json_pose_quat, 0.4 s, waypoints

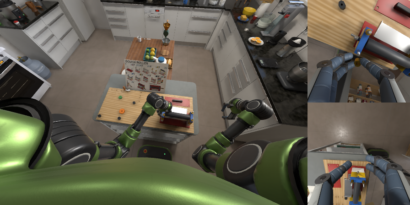R 425 -441 1164, 0 0 -100, -99 -14 0, 32, tips 0 -25 146, 12 24 146, -12 24 147. L 395 -31 1101, 0 -1 -100, 30 -95 0, 13, tips 0 12 146, 12 -22 147, -12 -15 148. Base. Head 8 62. Camera 97 7 1825, 47 6 -88, 13 -99 0
{"right": {"position": [0.425, -0.441, 1.164], "rotation": [0.001, 0.754, -0.657, 0.001], "gripper": 0.032, "thumb": [0.000, -0.025, 0.146], "index": [0.012, 0.024, 0.146], "middle": [-0.012, 0.024, 0.147]}, "left": {"position": [0.395, -0.031, 1.101], "rotation": [0.003, 0.989, 0.150, -0.001], "gripper": 0.013, "thumb": [0.000, 0.012, 0.146], "index": [0.012, -0.022, 0.147], "middle": [-0.012, -0.015, 0.148]}, "base": [0.000, 0.000, 0.000], "head": [0.133, 1.081]}

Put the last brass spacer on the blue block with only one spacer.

{"right": {"rotation": [0.002, 0.754, -0.657, 0.001], "gripper": 0.033, "index": [0.012, 0.024, 0.147]}, "left": {"position": [0.406, -0.028, 1.099], "rotation": [-0.011, 0.989, 0.150, -0.010], "gripper": 0.001, "thumb": [0.000, 0.006, 0.144], "middle": [-0.012, -0.007, 0.145]}}
